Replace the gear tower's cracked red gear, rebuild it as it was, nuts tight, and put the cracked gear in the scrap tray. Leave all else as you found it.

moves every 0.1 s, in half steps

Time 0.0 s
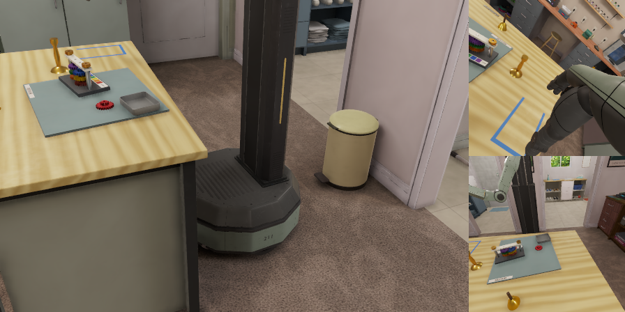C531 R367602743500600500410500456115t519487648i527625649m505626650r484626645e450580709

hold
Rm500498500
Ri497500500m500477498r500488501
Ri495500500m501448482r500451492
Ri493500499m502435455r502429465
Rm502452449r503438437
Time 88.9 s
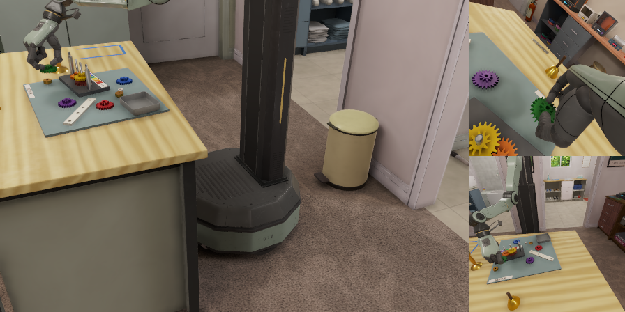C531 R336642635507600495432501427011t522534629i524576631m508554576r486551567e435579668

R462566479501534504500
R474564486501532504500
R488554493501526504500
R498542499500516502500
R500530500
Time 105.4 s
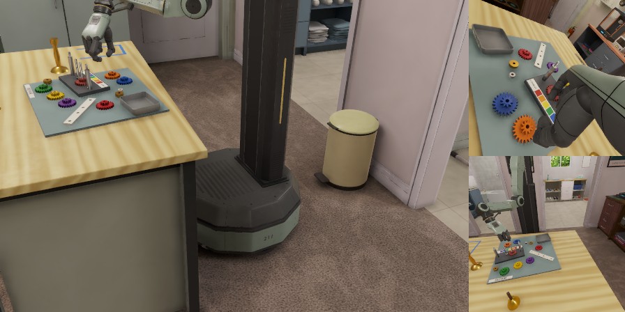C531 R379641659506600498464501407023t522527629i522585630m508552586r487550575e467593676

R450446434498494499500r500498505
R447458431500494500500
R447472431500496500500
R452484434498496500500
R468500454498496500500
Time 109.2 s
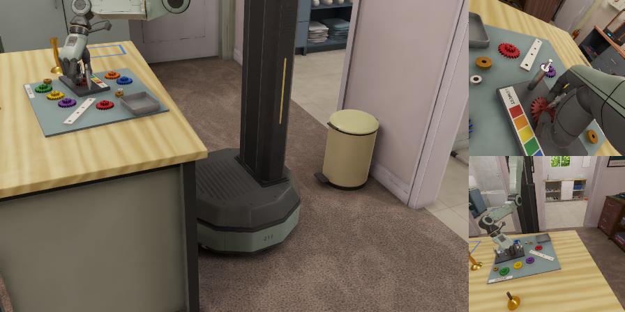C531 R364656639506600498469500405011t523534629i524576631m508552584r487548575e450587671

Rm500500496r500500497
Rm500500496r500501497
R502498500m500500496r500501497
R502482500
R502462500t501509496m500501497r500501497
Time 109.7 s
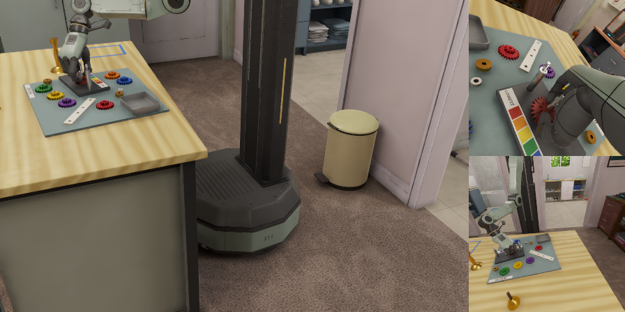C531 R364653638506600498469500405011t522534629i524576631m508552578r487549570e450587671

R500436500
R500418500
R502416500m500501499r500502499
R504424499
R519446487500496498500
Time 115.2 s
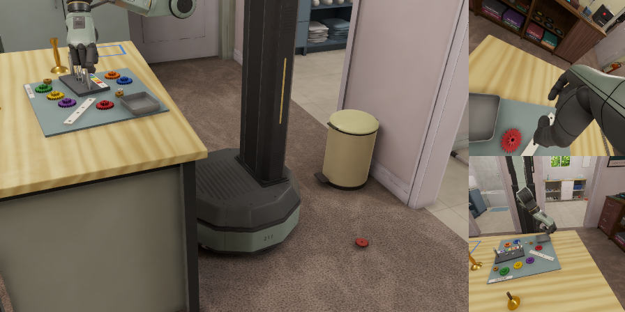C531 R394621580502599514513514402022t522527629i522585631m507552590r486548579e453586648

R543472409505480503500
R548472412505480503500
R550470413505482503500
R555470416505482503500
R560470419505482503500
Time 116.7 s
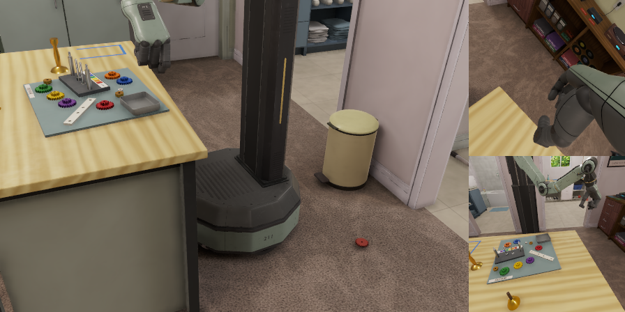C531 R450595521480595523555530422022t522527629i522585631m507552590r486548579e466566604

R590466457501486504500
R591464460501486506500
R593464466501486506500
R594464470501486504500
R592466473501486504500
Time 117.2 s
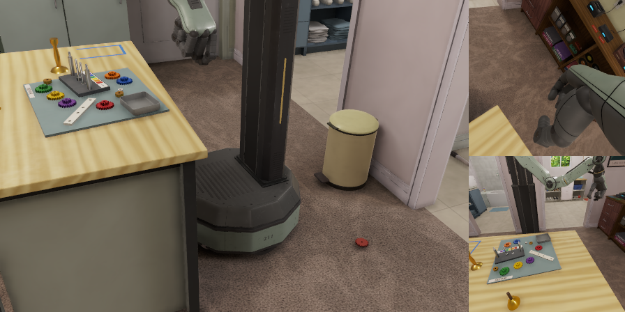C531 R475586511472594522564535431022t522527629i522585631m507552590r486548579e478558593

R587468478501488504500
R580468482500488502500
R565476488500490502500
R548482492500494502500
R524490496
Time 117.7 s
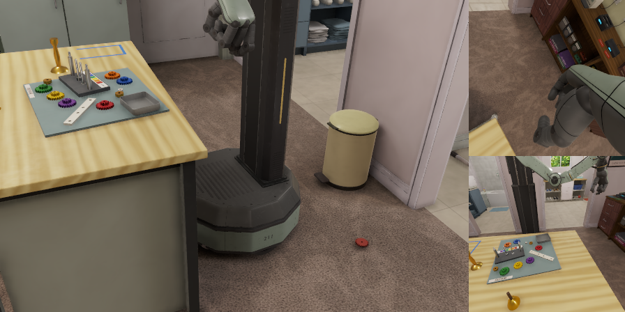C531 R493579507468592520568537437022t522527629i522585631m507552590r486548579e489552588

R506496499
hold
hold
hold
hold
B499500504
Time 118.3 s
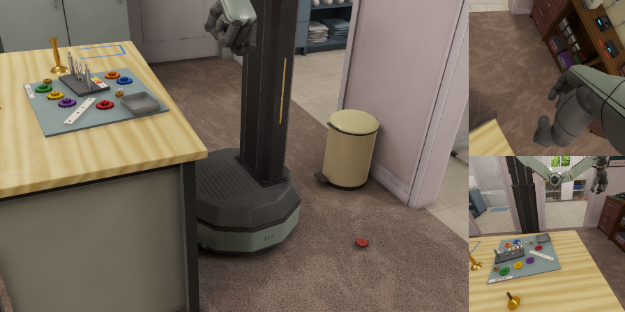C531 R493579507468593520568537437022t522527629i522585631m507552590r486548579e489552587

B498500511
B496500520
B494500527
R504500501 B493500534
B492500541
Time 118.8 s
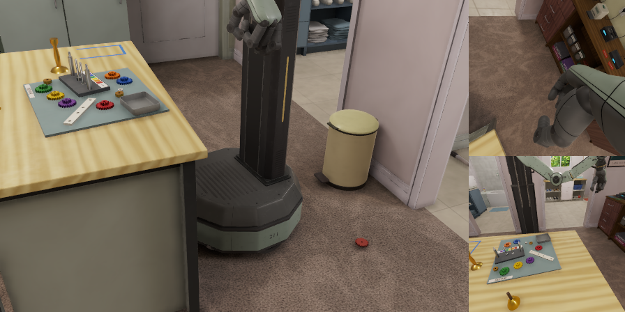C531 R510579507467593517573537443022t522527629i522585631m507552590r486548579e499552587

R502500501 B491500547
B489499552
R502498501500498500500 B488499556
B488499560
B487499563
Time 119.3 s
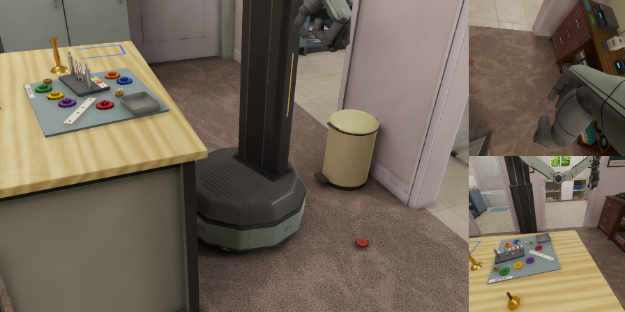C531 R551579514464593510584537460022t522527629i522585631m507552590r486548579e524552590

B486499565
B486499565
B487499566
B487499565
R500500500 B487499563
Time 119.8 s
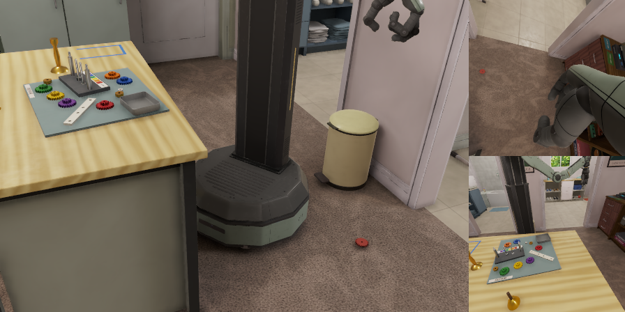C531 R598579534462593500591537482022t522527629i522585631m507552590r486548579e553552601

B488499559
B488499556
B489499552
B491499546
R498500499 B492499540
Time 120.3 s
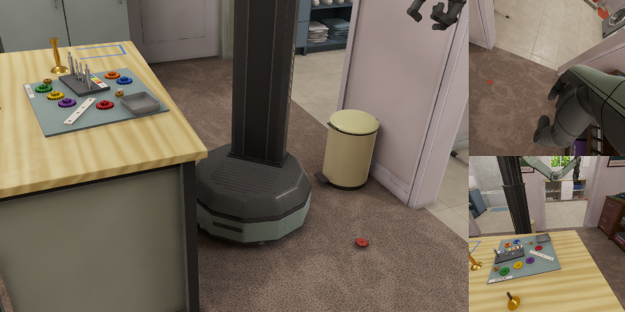C531 R632579559463593492593537502022t522527629i522585631m507552590r486548579e574552615

R495500497 B493500533
B494500526
B496500520
B498500513
R497500497
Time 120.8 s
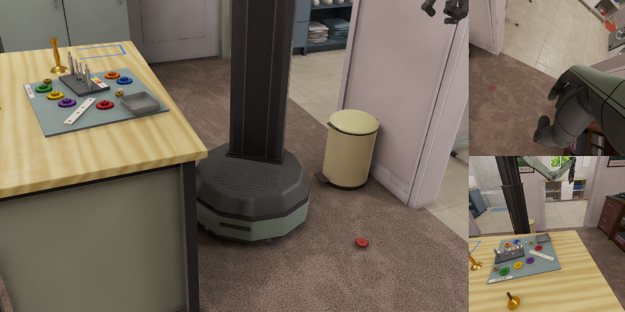C531 R645579572464593489592537510022t522527629i522585631m507552590r486548579e582552623

hold
R498500499500502500500
hold
hold
hold
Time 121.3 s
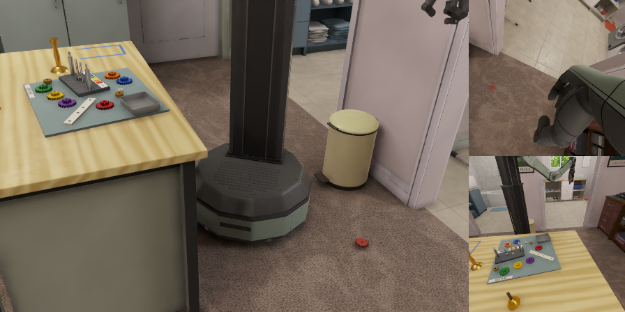C531 R645579572464593489592537510022t522527629i522585631m507552590r486548579e582552623

hold
hold
Rt500499502i500502503m500500501
Rt501493511i500511513m500502516
Rt501478519i501526519m499520543
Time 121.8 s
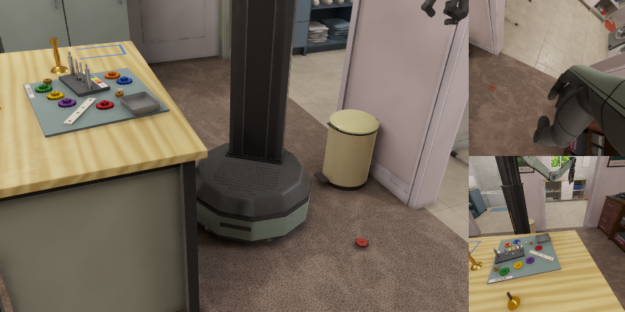C531 R645579572464593489592537510026t522525632i522589635m507552593r486548579e582552623

Rt499467517i506534515m499547555
Rt498468508i507523506m501561542
Rt497481500i507509500m502550518
Rt498492498i504504499m502532503
Rm501516500
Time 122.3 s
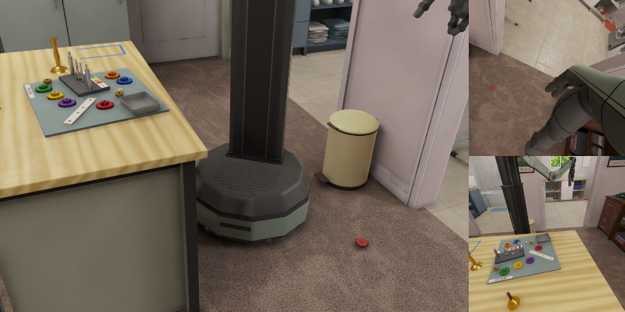C531 R645579572464593489592537510110t520489648i530618651m508618650r486548579e582552623

hold
hold
R501516512500502498500t500508502i500496501m500496500
R502536524501506496500t500512502i500492501m500492500
R502556539500508494500t500514501i500489500m500489499
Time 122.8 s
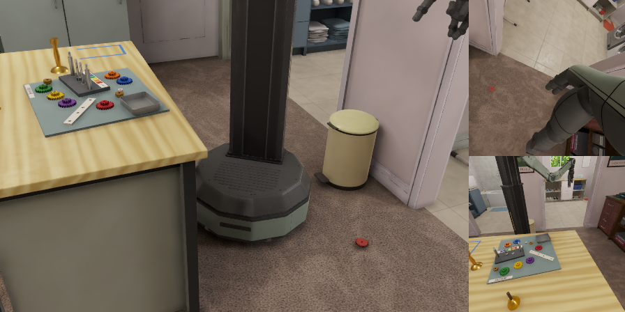C531 R645583574465593490593536508108t520493649i531620650m508622650r486548579e580556625

R503568551500508492500t500512500i500490500m500489500
R505578561499510490500t500508500i500491500m500489500
R506582564501512489500t500503500i500496500m500495500
R505584567501512489500t500502500i500497500m500495500
R505582567501512489500i500502500m500499500
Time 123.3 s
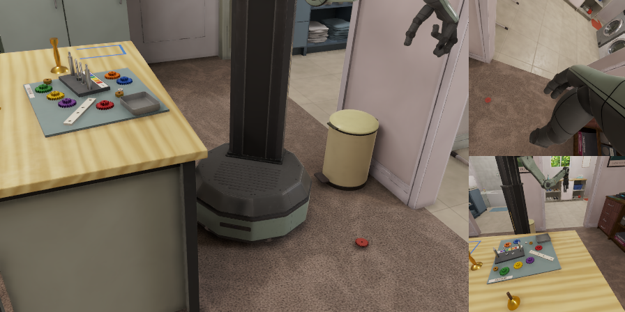C531 R647604591473596494596527498084t520505649i531608650m508609650r486548579e571573640

R505582567501512489500t500505500i500499500m500498500r500500499
R505582567501512489500t499500500i500500499r500500501
R505582567501512489500t500499500i500497500m500498500
R504584565499512490500t500502500i500499500m500497500r500500501
R504584565499512488500t500499500i500498500m500499500
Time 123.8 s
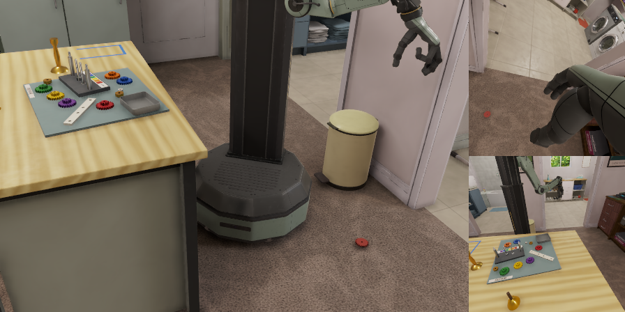C531 R648625608481598497597519488081t519507649i531608650m508606650r486548580e558586655

R504584565501510487500
R504588563501510489500
R503590559501512489500
R504592557501512487500
R503592551501512487500
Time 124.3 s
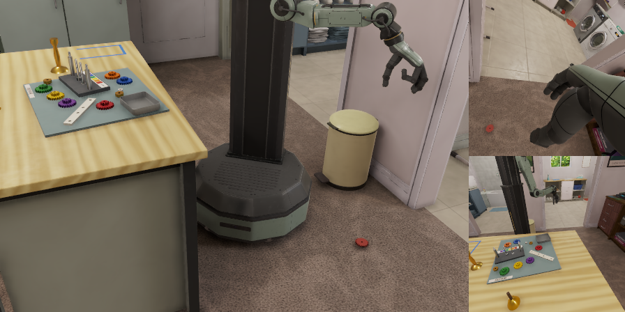C531 R650652627492600499597508476080t519506649i531606650m508606650r486548580e547592667

R503590543499512490500
R502586531499510490500
R501570518500508492500
R500552508500506494500
R500528502
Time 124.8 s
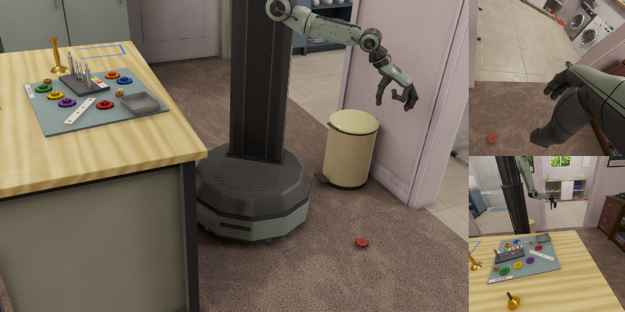C531 R651673634499600500595501468080t519506649i531606650m508606650r486548580e544593670

hold
hold
hold
R498504500
R500510500e498510500
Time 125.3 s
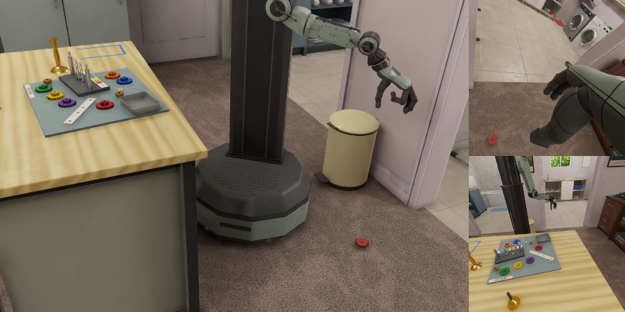C531 R651675634500600500595500467080t519506649i531606650m508606650r486548580e544593670

R500516500e498520500
R500522500e498526500
R500530500e498532500
R500538500e500538500
R500542500e500540500
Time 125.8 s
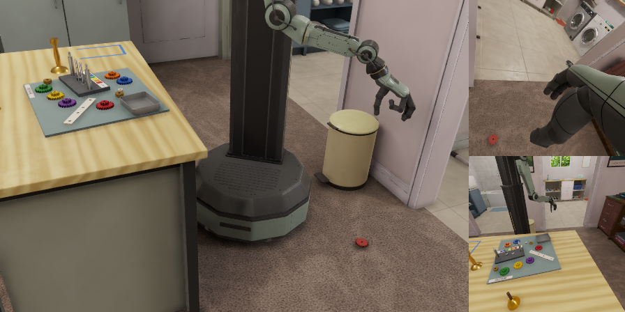C531 R651682634500600500595500467080t519506649i531606650m508606650r486548580e544601670

R500546500e502540500
R500550500e502540500
R500546500e502540500
R500540500e500540500
R500538500e498540500
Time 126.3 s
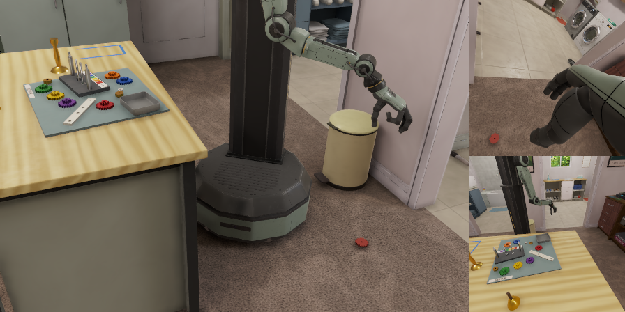C531 R651696634500600500595500467080t519506649i531606650m508606650r486548580e544612670

R500540500e498540500
R500542500e500540500
R500538498e498540500
R500538498e498540500
R500538500e498540500
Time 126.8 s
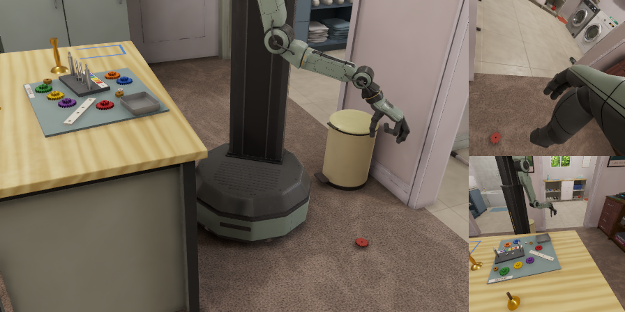C531 R651707634500600500595500467080t519506649i531606650m508606650r486548580e544623670

R500542500e500540500
R500540500e498540500
R500538500e498540500
R500538500e498540500
R498542500e498540500
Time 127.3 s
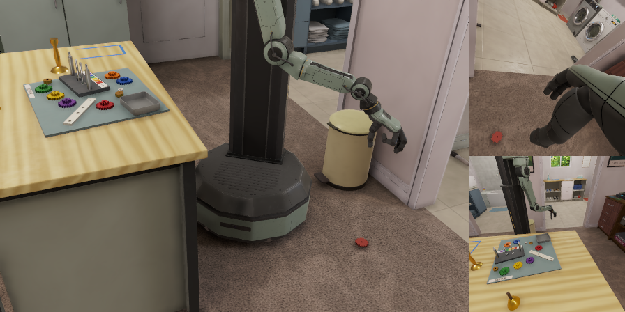C531 R651718634500600500595500467080t519506649i531606650m508606650r486548580e544635670

R500540500e498540500
R500538500e498540500
R500536500e498540500
R500542500e500540500
R500540500e500540500
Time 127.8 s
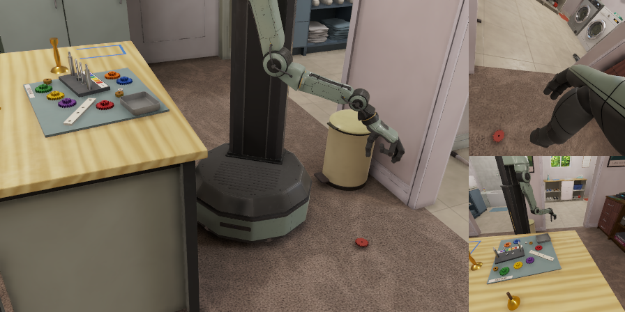C531 R651729634500600500595500467080t519506649i531606650m508606650r486548580e544646670

R500540500e500540500
R500538500e498540500
R500540500e498540500
R500540500e500540500
R500540500e500540500
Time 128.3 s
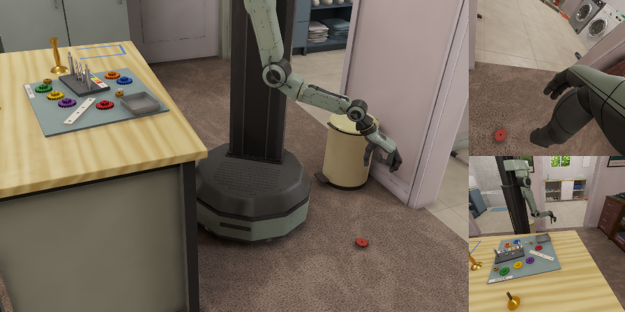C531 R651741634500600500595500467080t519506649i531606650m508606650r486548580e544657670

R500540500e498540500
R500540500e498540500
R500540500e498540500
R500540500e498540500
R500540500e498540500
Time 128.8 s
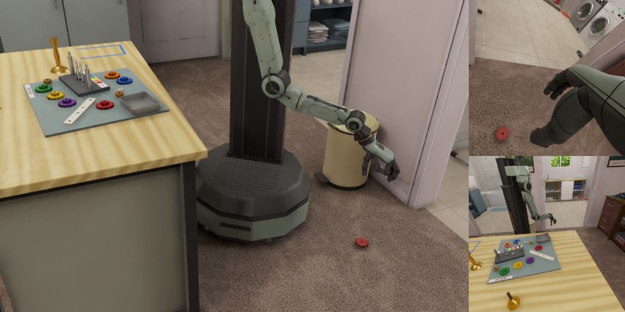C531 R651752634500600500595500467080t519506649i531606650m508606650r486548580e544668670

R500540500e498540500
R500540500e498540500
R500536500e498540500
R500532500e496542501
R500524500e496538501
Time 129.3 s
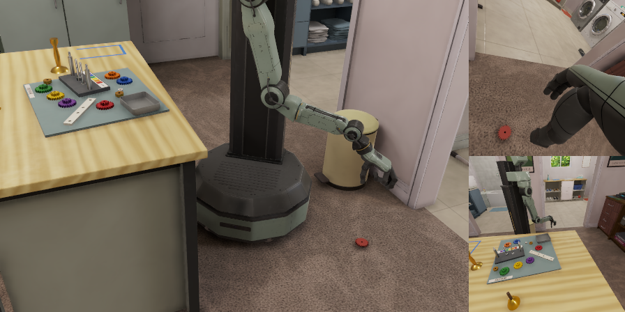C531 R651762634500600500595500467080t519506649i531606650m508606650r486548580e544680670

R500516500e496524501
R500510500e500510500
hold
hold
hold
R500504500
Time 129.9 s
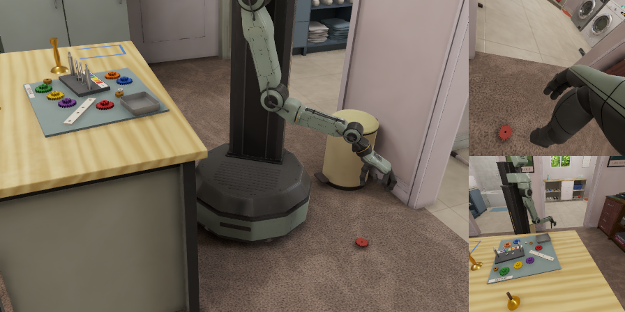C531 R651764634500600500595500467080t519506649i531606650m508606650r486548580e544683670

R500512500e500510500
R500520500e498522500
R500530500e498532500
R500536500e498538500
R500544500e500542500
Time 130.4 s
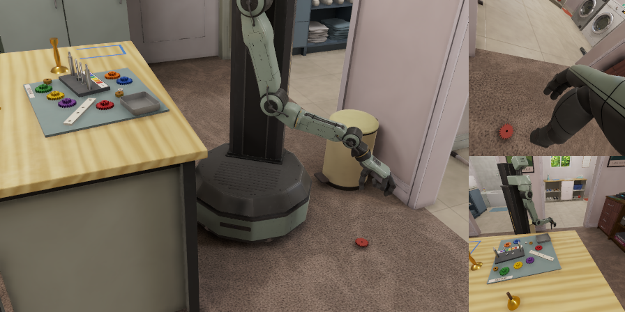C531 R651770634500600500595500467080t519506649i531606650m508606650r486548580e544689670

R500552500e502542500
R500552500e502540500
R500544500e500540500
R500540500e498540500
R500540500e498540500
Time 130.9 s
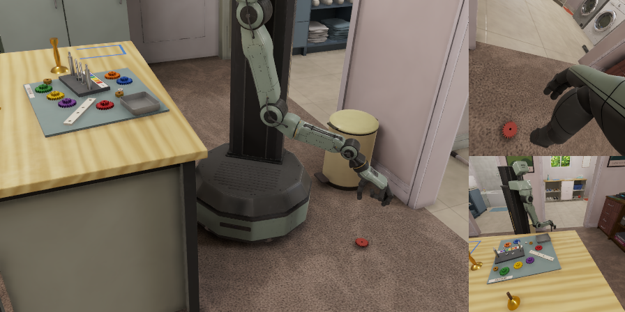C531 R651784634500600500595500467080t519506649i531606650m508606650r486548580e544701670

R500540500e498540500
R500540500e498540500
R500542500e500540500
R500540500e498540500
R500536500e498542500
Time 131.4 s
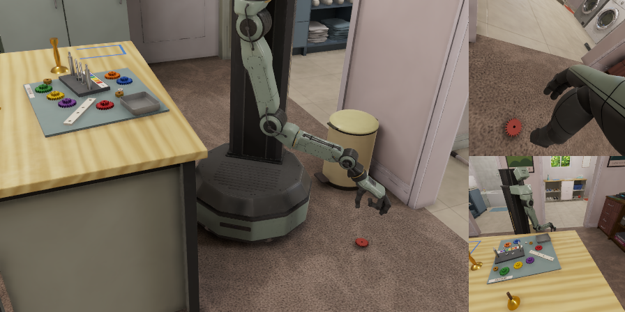C531 R651795634500600500595500467080t519506649i531606650m508606650r486548580e545712670

R500540500e498542500
R500542500e500542500
R500542500e500542500
R500542500e498542500
R500542500e498542500
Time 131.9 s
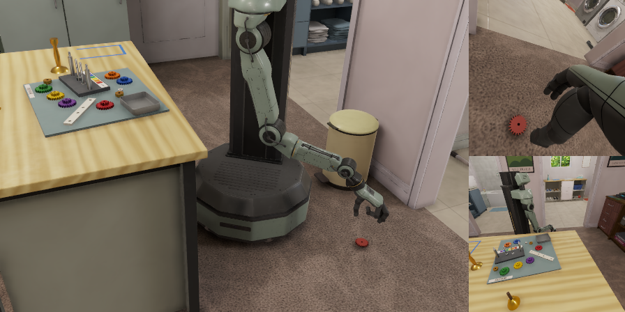C531 R651807634500600500595500467080t519506649i531606650m508606650r486548580e544724670

R500542500e498542500
R500542500e498542500
R500542500e498542500
R500540500e498542500
R500542500e498542500
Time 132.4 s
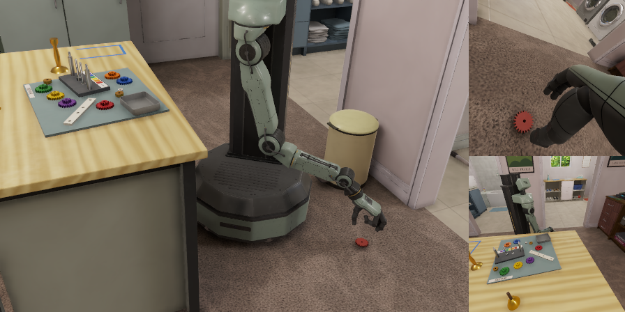C531 R651818634500600500595500467080t519506649i531606650m508606650r486548580e544736670

R500540500e498542500
R500534500e496542501
R500524500e496538501
R500516500e496522501
hold
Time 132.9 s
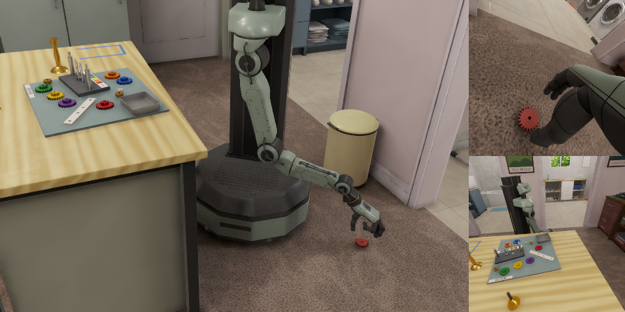C531 R651826634500600500595500467080t519506649i531606650m508606650r486548580e544746670

hold
hold
hold
R500516502i500498500m500498500
R501534504i500499500m500499500
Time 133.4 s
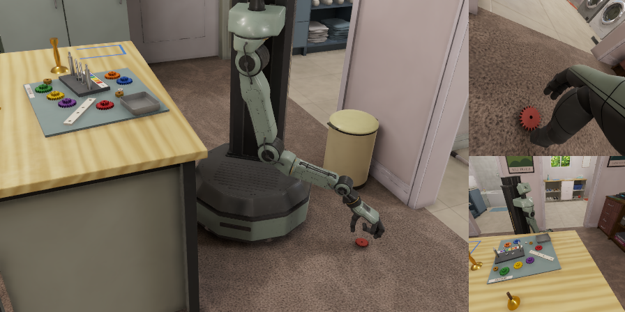C531 R651829635500600500595500467079t519506649i531605650m508605650r486548580e544746670

R501548506t500504500i500497500m500498500r500500499
R501554506t500500499
R499546504t500499500i500499500
R499534502t500505500i500496500m500496500r500500499
R502524500t500502500i500499500m500499500r500500501
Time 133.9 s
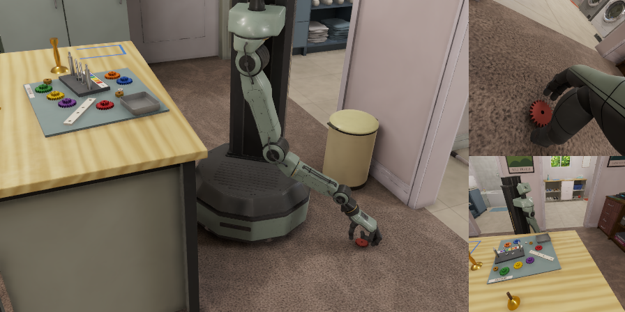C531 R651841636500600500595500467074t519509649i530602650m508602650r486548579e549744669

R500522500r500500501
Ri500502500
R500502500
R500500500
hold
Rt500502500i500498500m500498500
Rt500506500i500495500m500495500
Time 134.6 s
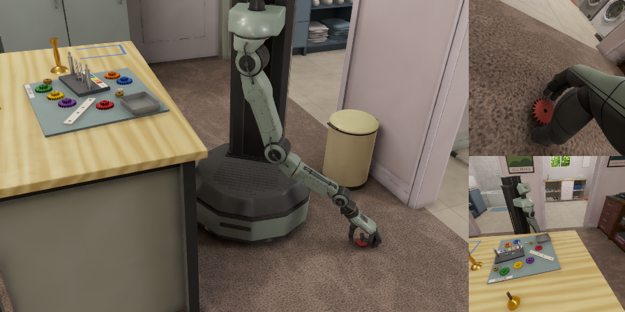C531 R651843636500600500595500467073t519510648i530602650m508602650r486548580e551743668

Ri500495500
Rt500505500i500495500m500495500
Rt500504500i500495500m500495500
Rt500504500i500495500m500495500
Rt500504500i500495500m500495500
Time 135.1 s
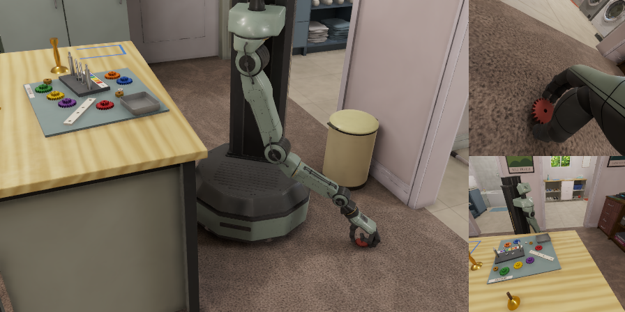C531 R651843636500600500595500467057t520517649i530594650m508594650r486548580e551743668

Rt500504500i500495500m500495500
Rt500499500i500495500m500500499
Rt500501500i501500500m500499500
Rt500508499i500498500m500497499r500500498
Rt501516498i499496499m500493499r500500496
Rt501519498i499492499m500491498
